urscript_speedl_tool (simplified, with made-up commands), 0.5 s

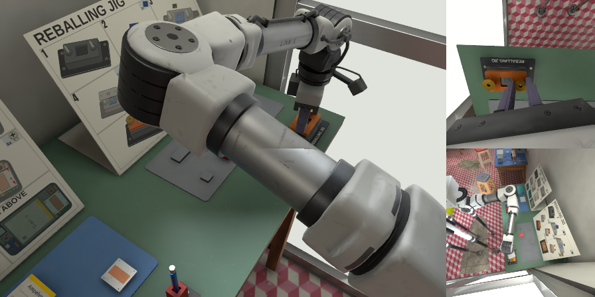R 190 498 562, 0 100 1, -31 0 -95, 23. Base. Camera 546, 2 72 69, 100 -3 0

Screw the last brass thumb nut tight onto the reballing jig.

speedl(in_tool([0.000, 0.000, -0.002, 0.00, 0.00, 0.44]), a=5)
rq_move(217)
set_base([0.000, 0.000, 0.000])
